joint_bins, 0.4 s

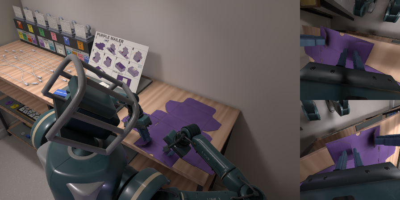R joints 79 49 -79 121 -86 70 -110, 381 -76 897, 0 46 -89, -1 89 46, 20. L joints 74 42 -75 120 -91 74 -105, 380 47 897, 0 -46 -89, 0 89 -46, 19. Torso joints 320. Base. Camera -213 -426 1726, 62 48 -61, 62 -78 2

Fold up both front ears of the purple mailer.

170 131 127 112 155 180 119 140 167 132 131 112 159 180 120 138 123 128 128 128
